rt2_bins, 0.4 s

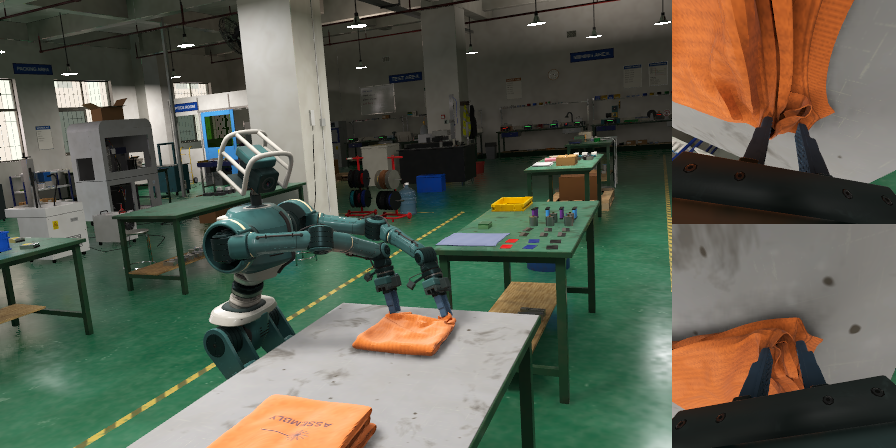R 478 123 843, 26 -14 -96, 7 99 -13, 31. L 666 119 841, 39 -30 -87, 14 95 -27, 30. Base. Camera 1286 -1820 1512, -45 88 -16, 89 45 -9

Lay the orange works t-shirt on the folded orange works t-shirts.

0 128 137 128 128 128 130 183 128 137 129 132 128 130 184 128 128 128
